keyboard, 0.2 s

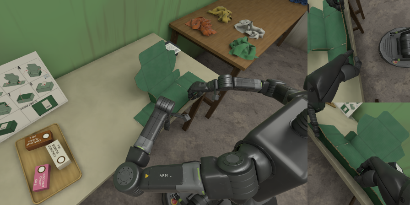R 308 811 672, -10 99 5, -91 -11 40, 0, tips 17 42 124, 21 55 126, 2 50 124, -12 46 121, -27 50 109. L 116 808 422, -17 87 -47, -31 -50 -81, 0, tips 38 -83 86, 27 -144 97, 5 -41 64, -10 -38 58, -21 -38 55. Base. Camera 1644, 8 79 61, 100 -10 0

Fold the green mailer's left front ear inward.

R> a1 f1 L> a13 r7 w24 index -1 -3 -4
